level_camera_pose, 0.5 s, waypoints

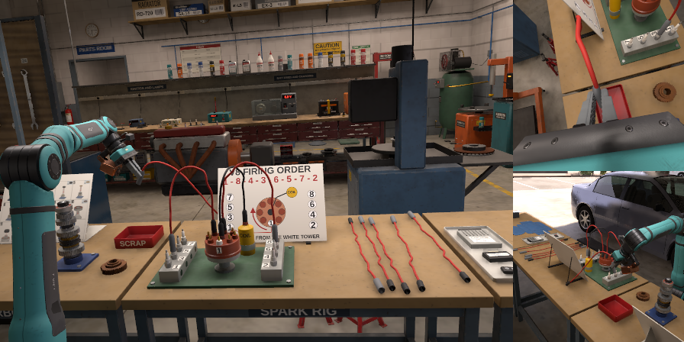R -492 324 1510, 55 84 -6, -15 3 -99, 12. Base. Camera 598, -2 22 97, 100 7 0
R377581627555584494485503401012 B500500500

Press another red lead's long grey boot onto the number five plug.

R384577597580560495491504400000
